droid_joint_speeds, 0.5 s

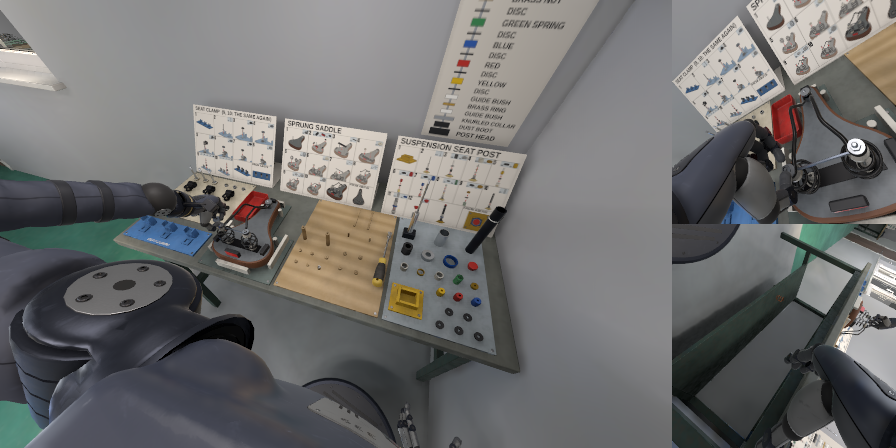R joints -50 12 -5 100 125 -31 135, 229 -164 702, 95 -2 -30, -5 98 -22, 96, tips 15 -12 123, 21 106 124, 4 106 125, -13 107 122, -28 104 102. L joints 58 114 -94 113 52 -24 54, 321 593 924, 0 0 -100, -90 -43 0, 5, tips 17 -33 107, 18 -61 108, 6 -44 70, -10 -40 61, -22 -40 55. Torso joints 740. Head 32 49. Camera 117 41 1448, 56 35 -75, 52 -85 0

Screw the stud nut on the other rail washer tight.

[0.00, 0.00, 0.00, 0.00, 0.00, 0.00, 0.00, 0.00, 0.000, 0.000, 0.000, 0.000, 0.000, 0.000, 0.000, 0.000, 0.000, 0.000, 0.000, 0.000, 0.000, 0.000, 0.000, 0.37, -0.15, -0.16, 0.20, -0.45, -1.05, 1.27, 0.95, 0.000, 0.000, 0.000, 0.000, 0.000, 0.000, 0.000, 0.000, 0.002, 0.000, 0.000, 0.004, -0.001, -0.002, 0.004, 0.000, 0.00, 0.00]
